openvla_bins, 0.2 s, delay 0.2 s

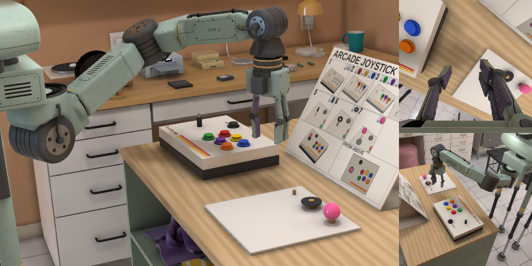R 157 -2 1506, 5 95 31, 80 15 -58, 54. Base. Camera 602, -5 -95 -31

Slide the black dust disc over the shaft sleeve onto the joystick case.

146 140 96 130 128 127 129 128 128 128
